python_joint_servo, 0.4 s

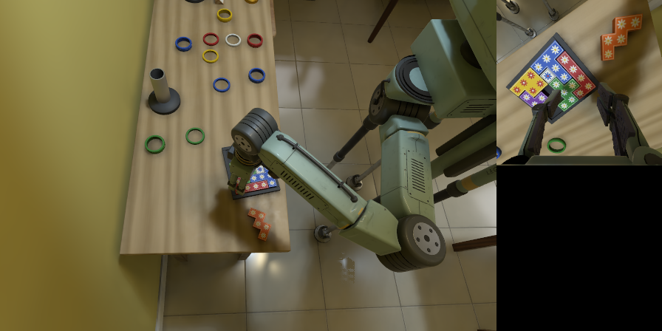R joints -77 96 78 121 -101 -97 -11, 618 116 73, 1 0 -100, 55 84 0, 63. Torso joints 606. Base. Camera 699 395 809, -12 -39 -91, -99 9 9
arm.servo_j([-1.352, 1.672, 1.365, 2.104, -1.761, -1.688, -0.195])
arm.gripper.move(0.063)
torso.move(0.606)
base.move(0.000, 0.000, 0.000)

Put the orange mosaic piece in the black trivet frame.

arm.servo_j([-1.483, 1.693, 1.378, 2.100, -1.774, -1.672, -0.667])
